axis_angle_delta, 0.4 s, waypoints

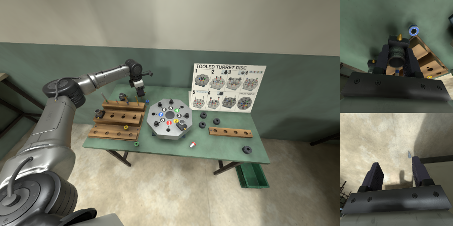R 322 -411 263, 0 0 -100, 62 -79 0, 61. L 527 570 102, 0 1 -100, -39 -92 0, 31. Base. Head 40 54. Camera 216 47 629, 46 38 -80, 64 -77 0

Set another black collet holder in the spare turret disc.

right position: 0.0 0.0 0.0
left position: 3.5 -12.9 6.2; rotation: -0.01 -0.02 1.00 6.9; gripper: 0.0
base: 0.0 0.0 0.0
head: -0.1 0.0
